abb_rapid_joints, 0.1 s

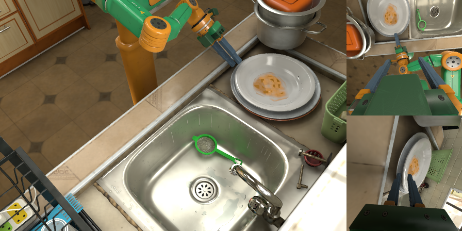R joints 78 6 -108 117 -157 91 15, 388 43 200, 72 18 -67, 64 17 75, 18. L joints 150 -10 -129 47 -17 105 -135, 329 -4 473, 0 0 -100, 0 -100 0, 80. Torso joints 846. Camera 819 -608 939, -46 39 -80, 71 70 -7
T_ROB_R: MoveAbsJ [77.8,6.5,-108.0,117.3,-157.3,90.5,14.9], vmax, fine, tool0;
T_ROB_R: g_MoveTo 18.4;
T_ROB_L: MoveAbsJ [150.0,-10.4,-129.1,47.0,-17.5,105.2,-135.0], vmax, fine, tool0;
T_ROB_L: g_MoveTo 80.0;
Set_torso [846.2];

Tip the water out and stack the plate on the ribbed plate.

T_ROB_R: MoveAbsJ [83.0,6.4,-103.7,122.0,-147.0,93.7,15.4], vmax, fine, tool0;
T_ROB_L: MoveAbsJ [150.1,-10.1,-129.1,48.1,-17.5,104.3,-134.9], vmax, fine, tool0;
Set_torso [848.3];
